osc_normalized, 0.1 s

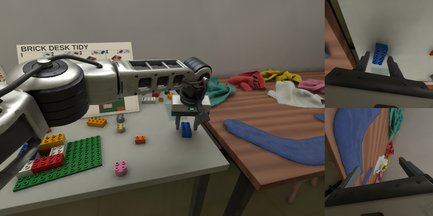R 416 -441 133, 91 0 -42, 38 44 81, 110. L 540 -83 27, 24 -1 -97, 3 100 0, 50. Base. Head 0 30. Camera 131 0 336, 87 0 -50, 0 -100 0

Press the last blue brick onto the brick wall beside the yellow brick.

[0.000, 0.000, 0.000, 0.000, 0.000, 0.000, -1.00, 0.000, 0.001, -0.009, 0.000, 0.000, 0.000, 0.09, 0.000, 0.000, 0.000, 0.000, 0.000]
